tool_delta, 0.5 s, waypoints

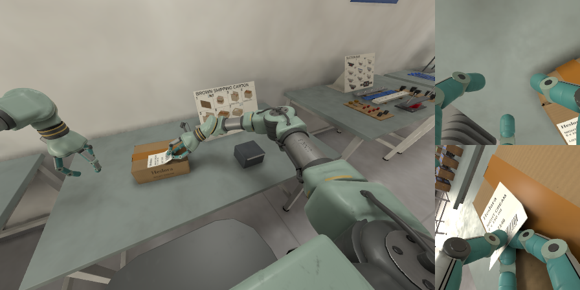R -214 482 467, -83 50 -24, 48 87 14, 0, tips 0 -8 146, 6 4 146, -6 4 146. L -469 417 338, 5 100 -4, -25 5 97, 56, tips 0 36 146, 31 -18 147, -31 -18 147. Base. Head -23 42. Camera 596, 0 67 74, 100 0 0

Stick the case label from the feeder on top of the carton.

R500500500500500500515t500493500i507503500m491505500 L500500500500500500499t500499500i500500500m500500500 B500500500
